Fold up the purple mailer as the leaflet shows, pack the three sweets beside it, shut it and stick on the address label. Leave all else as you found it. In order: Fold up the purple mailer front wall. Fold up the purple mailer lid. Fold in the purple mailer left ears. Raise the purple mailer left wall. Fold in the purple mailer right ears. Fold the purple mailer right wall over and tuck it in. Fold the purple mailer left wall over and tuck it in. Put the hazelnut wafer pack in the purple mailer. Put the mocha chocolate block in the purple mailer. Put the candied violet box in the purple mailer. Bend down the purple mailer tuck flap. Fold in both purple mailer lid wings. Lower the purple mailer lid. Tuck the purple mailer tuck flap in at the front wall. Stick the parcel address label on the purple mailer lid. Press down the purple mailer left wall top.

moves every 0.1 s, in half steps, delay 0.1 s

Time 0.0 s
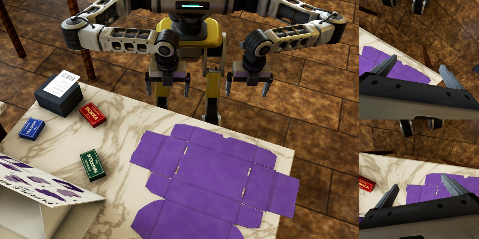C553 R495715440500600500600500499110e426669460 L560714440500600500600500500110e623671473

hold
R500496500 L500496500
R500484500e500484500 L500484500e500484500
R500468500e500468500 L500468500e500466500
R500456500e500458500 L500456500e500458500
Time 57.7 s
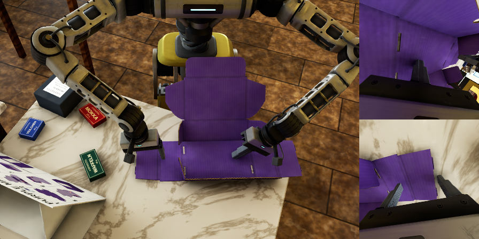C553 R480742394517599500402517497090e416653426 L550744398437578498422437498000e634671441

hold
R505502498
R510504498501500498500
R513504498
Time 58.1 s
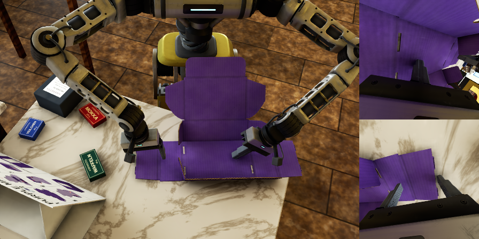C553 R480742394518598500402518497090e416653426 L550744398437578498422437498000e634671441

R512502499501500498500
R510494498500500496500e505490496
R512486499e500486500
R514480499501498494500e496494503
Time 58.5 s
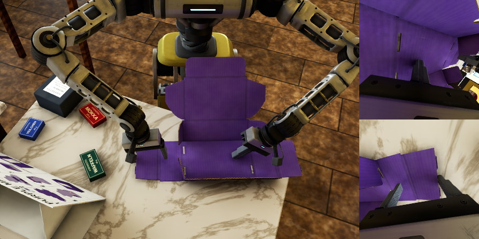C553 R482741394519598500402519497092e417652425 L550744398438578498422438497000e634671441

R516480499
R519480499499500493500
R523480499499500493489
R528486499500500496500
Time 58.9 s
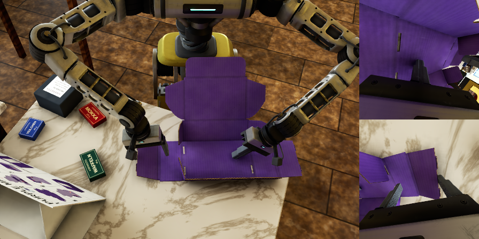C553 R483737394521598500402521497092e416651426 L550744398438578498422438498000e634671441

R534492500500498500463 L500520500
R525494500500500509500
R514494499500500518462
R504498500500500525500
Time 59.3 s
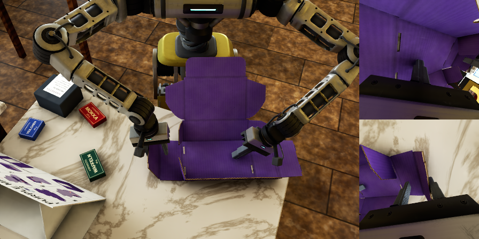C553 R488734394516599500401516497032e420649423 L550744398437578498422437498000e634671441

R498504499501500528500
R496504498501500519500
hold
R499502497499500502500
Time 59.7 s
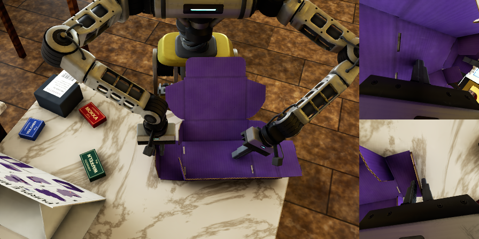C553 R488734394500600500400500497014e428646418 L550744398437578498422437498000e634671441

R501502498499500502486
R501502498
hold
hold
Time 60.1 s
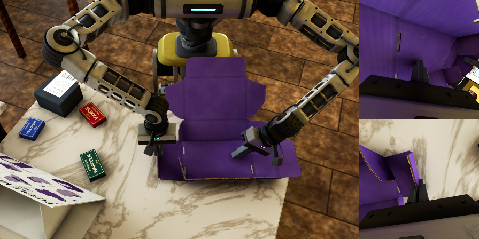C553 R488734394500600499400500497002e428646418 L550744398437578498422437498000e634671441

R498498499
R504474497
R512450499
R521442500
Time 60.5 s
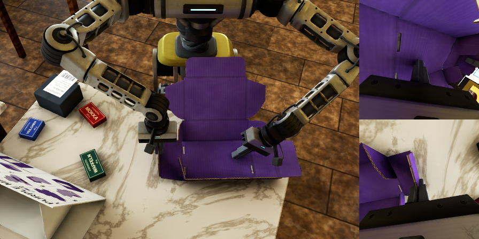C553 R489730394501600500400501497002e428645418 L550744398437578498422437497000e634671441

R528446499501500503500e522464493
R539452498e532470487
R548458498e537476486
R556466500
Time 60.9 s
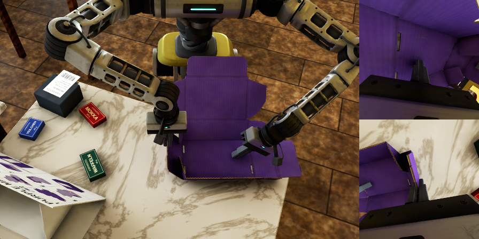C553 R495721395501600500400500497002e432639417 L550744398437578498422437498000e634671441

R555476500502500501518
R528484499
R494494499500500500518
R474506498
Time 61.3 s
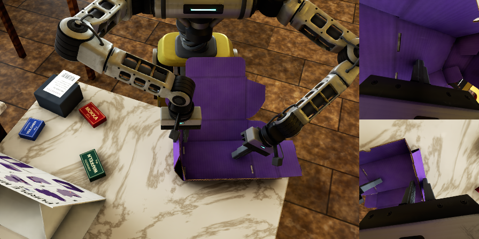C553 R505715395500600500400500497020e440637414 L550744398437578498422437498000e634671441

R472508497501500498500
R470494500502500496500
R467478503501500494500
R465470502500500491500
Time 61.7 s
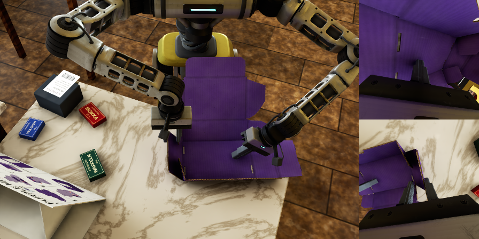C553 R498715395502600500400502497028e434637416 L550744398437578498422437498000e634671441

R467470503500500491500
R479480500500500496503
R492492498501500498500
R499498497
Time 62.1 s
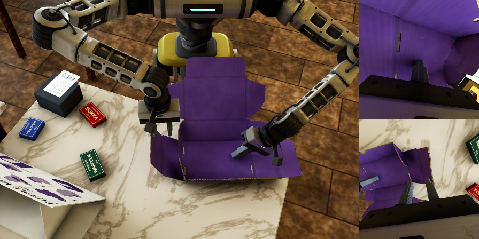C553 R492709396507600499400507497031e424635422 L550744398437578497422437498000e634671441

R499500497
hold
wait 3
R544502498501500498479 L508492502
R588504497500500496469 L520470506501502498500
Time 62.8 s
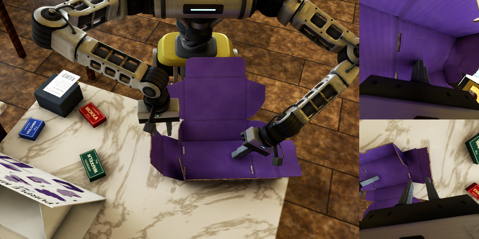C553 R492709396507600500400507497031e424635422 L550744398437578497422437498000e634671441

R602514500500500496500e577502457 L555466511500502504500
R597526501500502496500e580512461 L589480520499500506500
R589542502500502496500e577524466 L605492524500500509500
R583552501e576528472 L604496526500502509500
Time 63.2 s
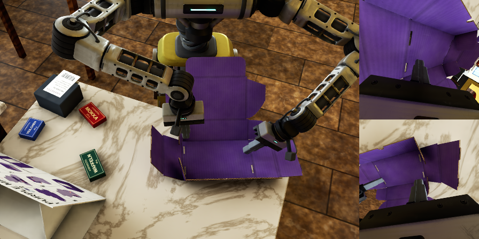C553 R512712395510600500401510497000e440637414 L561739401436577498423436498000e641667450

R570560501 L600496533500502509500
R556564500 L587496546500502509500
R536562501 L555494568500504509500
R518560500 L519490587500508509500
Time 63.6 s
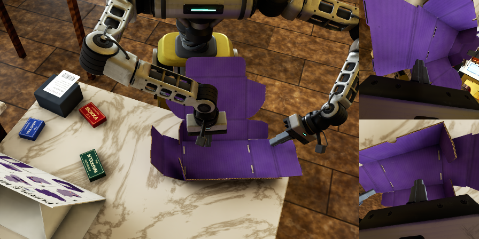C553 R528725396511599501401511498000e456644409 L583738409431572498428431499000e648662466

R509558500 L499490597501508507500
R507558499 L490494592501508507500
R507556499 L472508557502506505500
R504550500499500502500 L454522519
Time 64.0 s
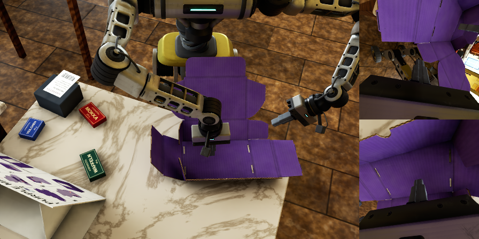C553 R531738396511599500401511498000e461652408 L585735429427568502432427503000e651656480

R503542499 L453528491
R500530500 L465524477
R498522499 L490512459
L510498439
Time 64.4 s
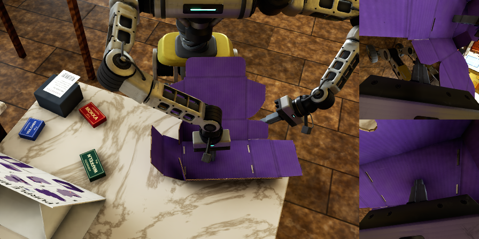C553 R532745396510599500401510498000e463657408 L576740430426567503433426503000e650660474

L505490423499502497500e491508457
L483486430500506496500e487512448
L465476447500512496500
L451478465500518496500
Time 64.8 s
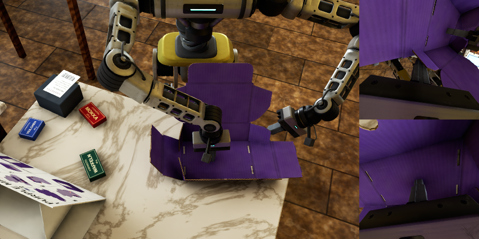C553 R532745396510599500401510498000e463657408 L576738418426568505433426505000e648663465

L438488481499522497500
L433500494500522500500
L438514510500522500500
L454520519500518500500
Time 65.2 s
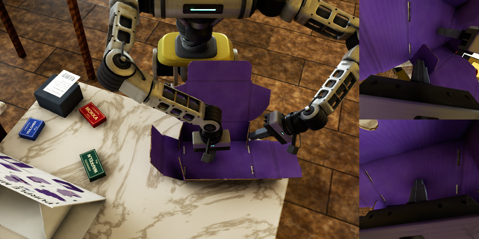C553 R532745396510599500401510498000e463657408 L562735412430570516432428516000e642667453

L503500506500498500500
L559476484500478500500
L589478468500470500500
L594496459501472498500
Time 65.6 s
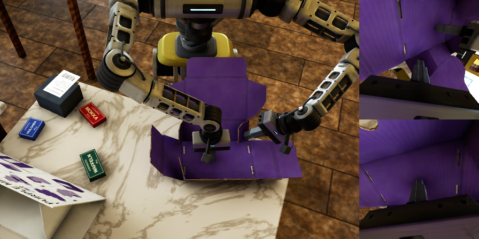C553 R532745396510599500401510498000e463657408 L560736413431570518432429518000e643667454

L584510440501478494500
L573514419498482490500
L566514410499484488500e487498466
L560512408499486488500e480500453
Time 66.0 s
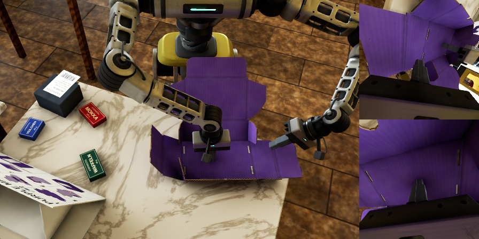C553 R532745396510599500401510498000e463657408 L581735400432573503427431503000e645665458

L537508404499492493500e469512443
L510504404500496496500
L496502405501498498500
L490500408
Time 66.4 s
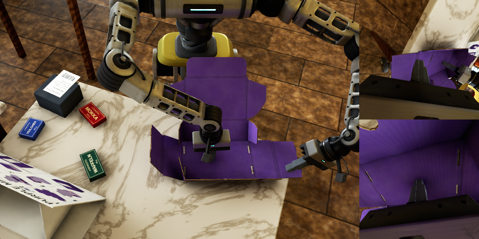C553 R532745396510599500401510498000e463657408 L590736380436576498424436498000e638667445

L472508433
L455518465
L448524491
L452524509
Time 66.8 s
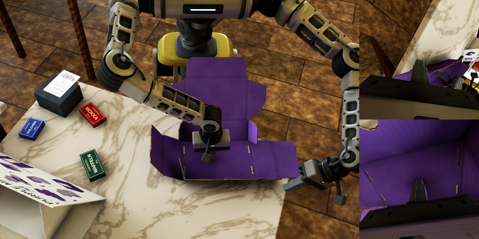C553 R532745396510599500401510498000e463657408 L585737366435576499424435498000e627671433

L475512534499500502500
L500500556
L500490564501498507500
L484484560502498510500
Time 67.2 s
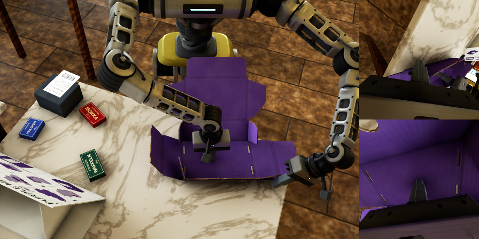C553 R532745396510599500401510498000e463657408 L577740371435576498424435498000e631671437

L465482549500494509500
L448486538499490511500
L438494519500488509500
L434502501502488505500
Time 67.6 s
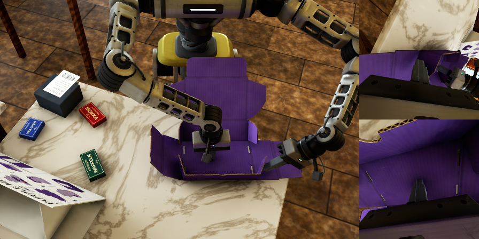C553 R532745396510599500401510498000e463657408 L572737383431572495428431496000e638669446

L438510481501490503500
L452512470501494503500e473506465
L502498492500502500500
L553482519501510498500
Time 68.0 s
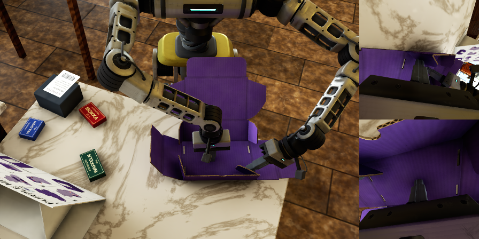C553 R532745396510599500401510498000e463657408 L558738381429569489431428490000e634670441

L581486531502512492500
L584500533501514485500
L568508547502512479500
L549510558501508476500
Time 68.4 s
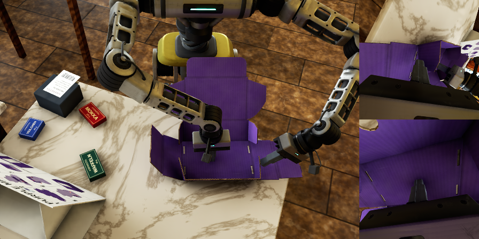C553 R532745396510599500401510498000e463657408 L570735386432573494428431494000e640666448

L528508542500504482500
L513504518502502492500
L504504505
hold
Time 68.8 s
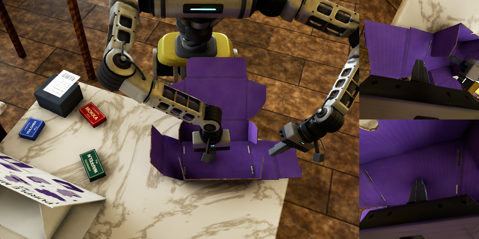C553 R532745396510599500401510498000e463657408 L579736397443582498418443498000e644662454

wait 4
L501502498
hold
hold
L517494493499500488536
L534488487500500475540
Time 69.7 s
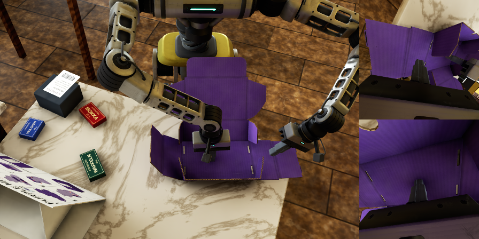C553 R532745396510599500401510498000e463657408 L580736397444583499417444498000e644662454

L540486485502500471540
L536492487502500471540
L539502491502502471529
L542514493501502469510
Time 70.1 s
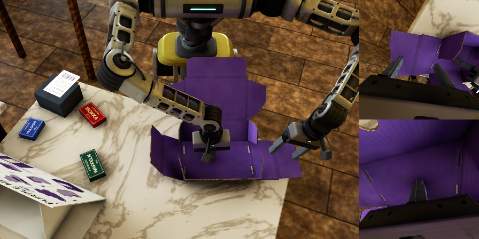C553 R532745396510599500401510498000e463657408 L588734394463593499407463498084e644659453

L537532495502500471500
L524544497501500478500
L507550499500500487500
L492544498501500494500
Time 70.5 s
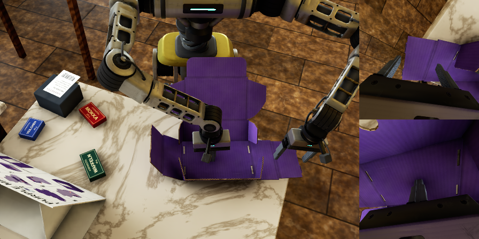C553 R532745396510599500401510498000e463657408 L595741394481598500402481498090e642659450

L483526498
L480508499e493496487
L487492500499500502500
L492480498500500504500
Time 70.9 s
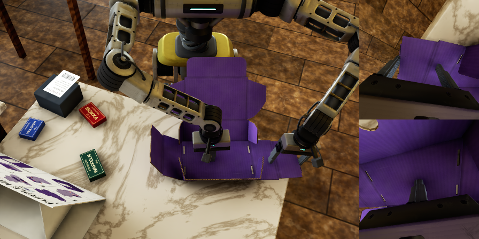C553 R532745396510599500401510498000e463657408 L592745394483599500401483498091e640661446

L489474499501500507500
L488472498500500509500
L483472498
L478474499501500507489
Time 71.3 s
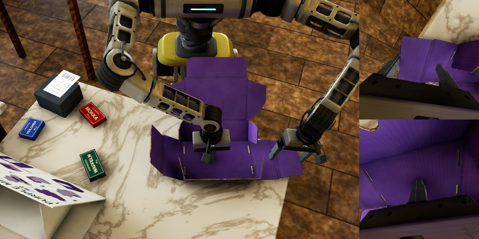C553 R532745396510599500401510498000e463657408 L591739394480598499402480498092e641659448

L472478501500500504500
L463484505499502502462
L468490508502502492500
L483494511502500483462
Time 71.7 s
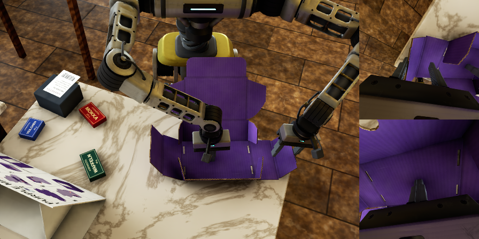C553 R532745396510599500401510498000e463657408 L586734394481598499402481498046e641658448

L496498512501500476500
L502504510501500473500
L503504504500500482500
hold
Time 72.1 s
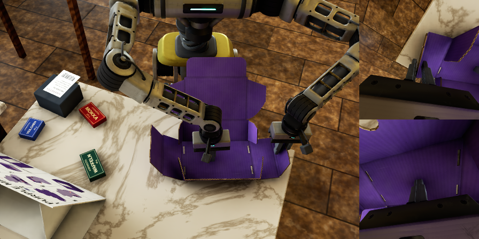C553 R532745396510599500401510498000e463657408 L585734397497600499400497498014e638657443

L500502500501500498500
L501500498501500498486
hold
L499502497
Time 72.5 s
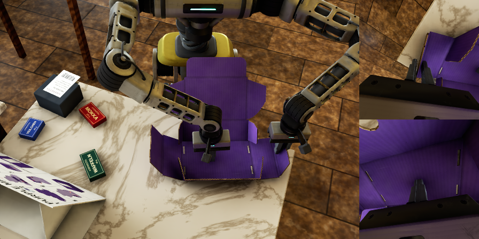C553 R532745396510599500401510498000e463657408 L585734397500600500400500498004e637657442

hold
L504498497
L501478498
L494456499
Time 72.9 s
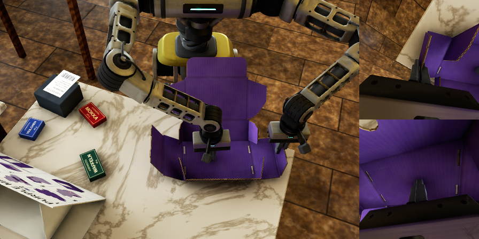C553 R532745396511599500401511498000e463657408 L585733397499600500400499498002e637657441

L488450498
L483450498
Re502514501 L474452498e487476482
L468454497
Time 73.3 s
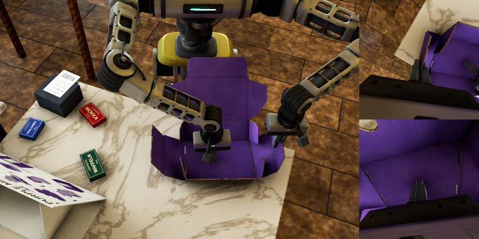C553 R532744396511599500401511498000e463657408 L580723397499600500400499498002e637654440

L462460495
L454468496
L448468495
R495528502 L450480496500500500518
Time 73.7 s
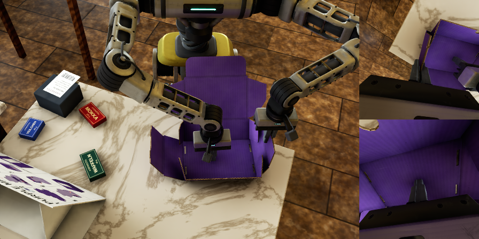C553 R532744396511599500401511498000e463657408 L570717397501600500400501497002e632651434

L477490497
R495530502 L511494497499502502525
L528502499
L532504499501500503500
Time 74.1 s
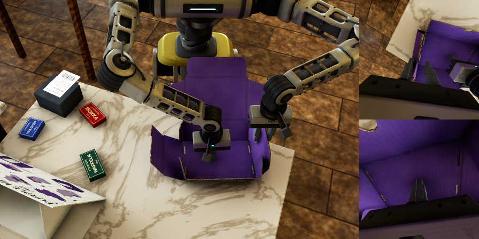C553 R532745396511599500401511498000e463657408 L568715396500600499400500498029e629650431

L536494501502500505500
L542480502501500507500
L544474503501500507500
L541474504501500507500
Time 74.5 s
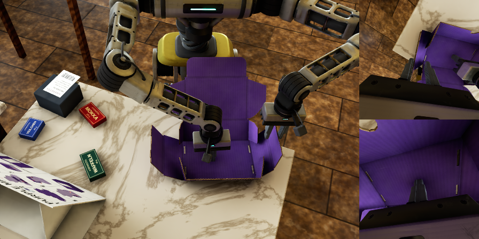C553 R532745396511599500401511498000e463657408 L576712397496600500400496498029e635650438

L526482502
L513494500501500503500
hold
hold
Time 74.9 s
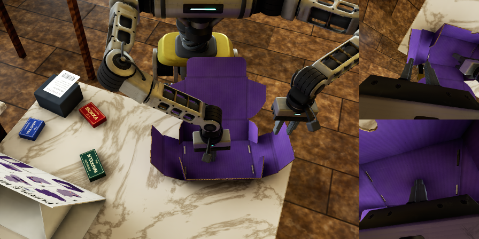C553 R532745396511599500401511498000e463657408 L581709398493600500400493498029e640649445

hold
R496480500 L526512498501500528508
R493436501501498498510e479454498 L550524499500500555500
R491402500498486495500 L549534501498498555500
